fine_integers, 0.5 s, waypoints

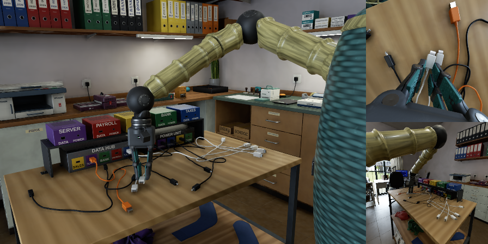R 700 -55 44, -7 11 -99, 84 55 0, 17. Base. Camera 132 565 398, 54 -81 -23, -84 -55 -2
69997,-5476,4398,-14419,-26591,-914,1675,0,0,0

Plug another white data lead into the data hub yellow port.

75892,-3815,5528,-23409,-19617,-1463,3,-2,0,2
